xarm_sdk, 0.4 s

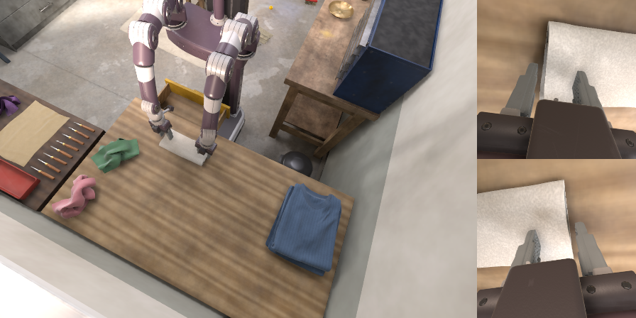R 527 -18 833, 8 13 -99, 1 -99 -13, 47. L 527 212 834, 9 -13 -99, -2 -99 13, 47. Base. Camera 876 496 1884, -36 -10 -93, -43 90 7
right.set_servo_cartesian([527.0, -17.8, 832.9, -172.6, -4.9, 0.0])
right.set_gripper_position(425)
left.set_servo_cartesian([527.0, 211.9, 833.7, 172.4, -5.2, -0.4])
left.set_gripper_position(428)
base.move(0.0, 0.0, 0.0)

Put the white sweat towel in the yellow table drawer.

right.set_servo_cartesian([526.5, -18.0, 816.2, -172.3, -4.7, -0.1])
left.set_servo_cartesian([527.0, 211.5, 817.2, 172.4, -5.2, -0.2])
base.move(0.2, -0.1, 0.0)
